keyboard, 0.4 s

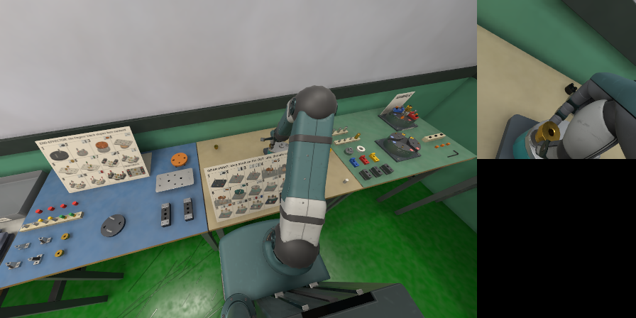R 202 719 654, 0 100 0, 13 0 99, 13, tips 15 27 125, 15 65 125, 7 45 69. Base. Camera 818, 0 80 60, 100 0 0

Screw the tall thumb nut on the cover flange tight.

> z4 thumb -10 -3 0 index 10 2 0
